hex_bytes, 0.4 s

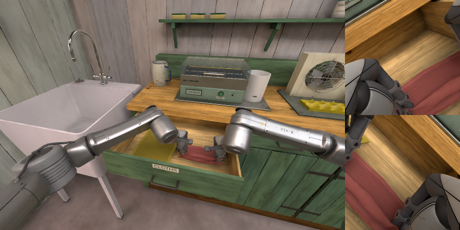R 203 511 447, 6 100 1, 7 -2 100, 4, tips 16 33 135, 25 52 135, 7 53 136, -11 52 132. L 52 511 484, 14 99 -2, -32 3 -95, 0, tips 17 -40 136, 25 -56 136, 7 -57 136, -11 -51 132. Camera 1254, 0 54 84, 100 0 0

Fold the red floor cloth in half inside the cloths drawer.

84D6668C1800800800FFF80080080080080080080080080080080080080399A8CE800800800FFF800800800800800800800800800800800800
